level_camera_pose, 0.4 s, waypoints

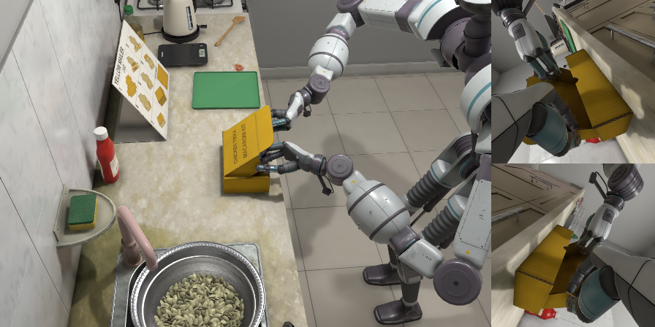R 63 1093 1291, -99 13 -8, 7 -10 -99, 7, tips 21 45 151, 30 71 153, 5 74 154. L 63 1098 1088, -96 13 -24, 25 9 -96, 0, tips 21 -45 153, 29 -63 154, 5 -66 154. Base. Camera 2112, 1 71 70, 100 -1 0
R516773573401513492507490401007t500500500i500500500m500500500 L516774522404513476525509404000t500500500i500500500m500500500 B500500500

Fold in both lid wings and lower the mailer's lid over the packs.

R523768571403525501493476403013t500496502i500504501m500502500 L516775522404513476525509404000t503483495i500510496m500504498
